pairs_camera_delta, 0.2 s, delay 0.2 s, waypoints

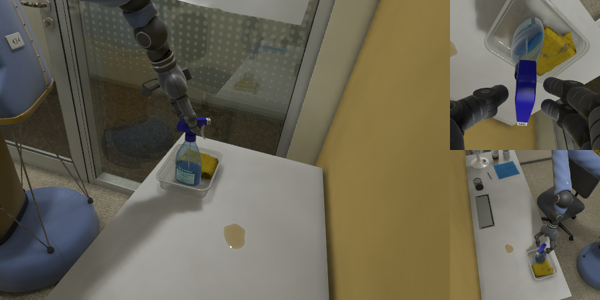R -102 -85 812, 26 70 66, -38 -56 74, 42, tips 0 -32 177, 15 32 178, -15 32 178. Camera 627, 13 -82 -55

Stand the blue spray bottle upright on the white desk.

position x=+1 y=+4 z=+4 rotation rx=+0.1 ry=+0.6 rz=+0.2 grip=-22 thumb thumb_x=+0 thumb_y=+12 thumb_z=+0 index index_x=+0 index_y=-11 index_z=+0 middle middle_x=+0 middle_y=-11 middle_z=+0
